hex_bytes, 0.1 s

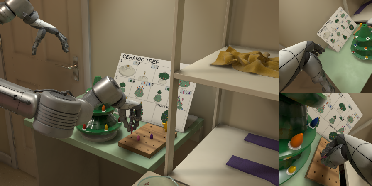R -20 588 1138, 14 99 -1, 64 -8 76, 3, tips 17 40 134, 26 59 136, 7 60 135, -11 46 62. L -377 339 1346, 0 100 -1, -83 0 -55, 104, tips 8 17 129, 25 -119 131, 7 -120 132, -12 -121 128. Base. Camera 655, 1 36 93, 100 -2 0

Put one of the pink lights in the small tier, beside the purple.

8248107037F080A791FFF800800800800800800800800800800800800800800800800800800000800800800800800800800800800800800800800800800
